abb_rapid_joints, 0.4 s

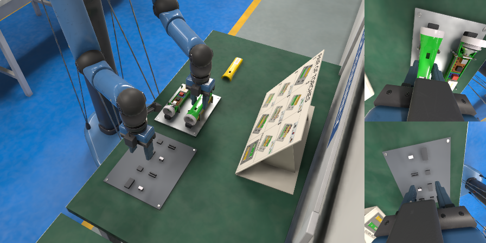R joints 22 14 96 0 -110 62, 481 -381 101, 0 0 -100, -100 -10 0, 50. L joints -33 24 72 0 -96 -51, 500 -58 51, 0 0 -100, -100 -10 0, 35. Torso joints 717. Base. Camera 943 -802 940, -38 54 -75, 83 56 -2
T_ROB_R: MoveAbsJ [22.4,13.8,95.9,0.1,-109.7,62.1], vmax, fine, tool0;
T_ROB_R: g_MoveTo 50.4;
T_ROB_L: MoveAbsJ [-33.1,24.1,71.7,-0.1,-96.0,-51.4], vmax, fine, tool0;
T_ROB_L: g_MoveTo 35.3;
Set_torso [717.2];
Set_base [0.0,0.0,0.0];

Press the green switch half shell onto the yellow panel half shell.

T_ROB_R: MoveAbsJ [22.3,14.4,94.8,0.0,-109.4,62.1], vmax, fine, tool0;
T_ROB_L: MoveAbsJ [-32.9,25.0,66.9,-0.2,-92.4,-51.5], vmax, fine, tool0;
T_ROB_L: g_MoveTo 23.3;
Set_base [0.2,-0.1,0.0];
